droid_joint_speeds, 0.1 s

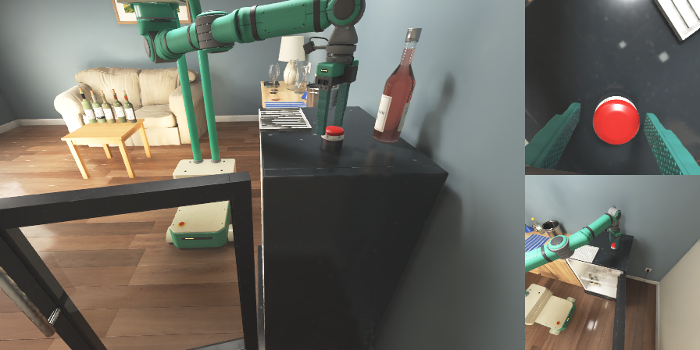R joints -35 97 -88 29 -88 97 -161, 592 609 1063, 0 0 -100, -71 71 0, 82. Camera 1239 406 1298, -86 1 -52, 2 100 -1

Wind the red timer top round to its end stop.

[-0.10, -0.04, -0.02, -0.22, -0.02, -0.04, -0.12, 0.36]
